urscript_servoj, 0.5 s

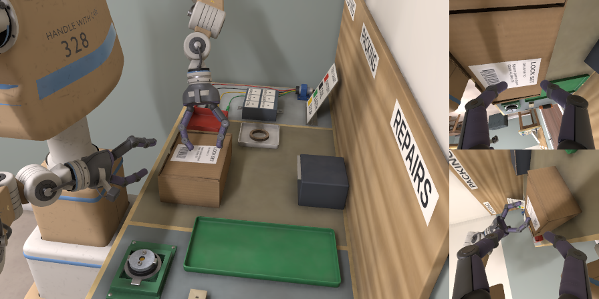R joints 24 42 -125 125 62 -5 -156, 210 -54 939, 61 77 -20, -31 0 -95, 70, tips 0 -44 146, 0 43 146. L joints 74 32 -96 120 -53 -25 -17, 320 72 909, 15 -45 -88, 99 0 17, 57, tips 0 37 146, 0 -37 147. Torso joints 569. Base. Camera 487 -779 1463, -11 83 -55, 99 14 1
servoj([0.4232, 0.7394, -2.1733, 2.1846, 1.0797, -0.0864, -2.7145]) # right
rq_move(114) # right
set_thumb([0.000, -0.044, 0.146]) # right
set_index([0.000, 0.043, 0.146]) # right
servoj([1.2842, 0.5608, -1.6767, 2.0925, -0.9323, -0.4402, -0.2953]) # left
rq_move(140) # left
set_thumb([0.000, 0.037, 0.146]) # left
set_index([0.000, -0.037, 0.147]) # left
set_torso([0.569])
set_base([0.000, 0.000, 0.0000])

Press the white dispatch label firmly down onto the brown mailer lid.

servoj([0.5719, 1.0705, -2.1564, 2.1883, 0.8304, 0.1601, -2.4575]) # right
servoj([1.2272, 0.5642, -1.7043, 2.1357, -0.9048, -0.5247, -0.3041]) # left
rq_move(142) # left
set_thumb([0.000, 0.036, 0.146]) # left
set_index([0.000, -0.036, 0.147]) # left
